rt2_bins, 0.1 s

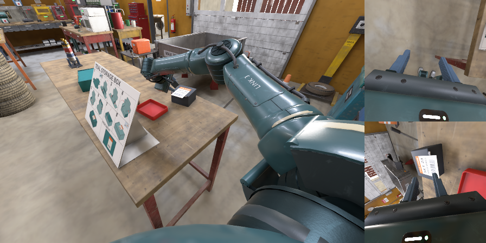R 672 -415 154, 30 -69 -65, -27 60 -76, 34. L 370 242 173, 41 3 -91, 8 -100 0, 70. Base. Head -36 40. Camera 98 -50 484, 62 -45 -64, -59 -81 0

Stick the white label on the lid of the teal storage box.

0 128 128 128 128 128 128 176 128 128 128 128 128 128 92 128 128 128 128 128
